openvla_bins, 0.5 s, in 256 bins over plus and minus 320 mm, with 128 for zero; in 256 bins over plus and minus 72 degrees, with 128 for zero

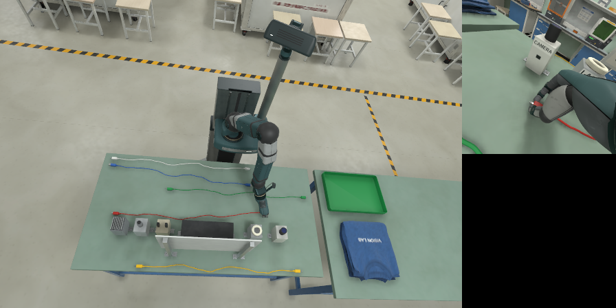R 202 346 1487, 14 48 87, 8 87 -49, 2, tips 17 33 122, 17 57 122, 7 44 68. Base. Camera 2248, 14 -50 -85

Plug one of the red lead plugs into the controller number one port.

132 108 112 128 126 126 0 128 122 132 127 133 131 128 128 126 128 128 128
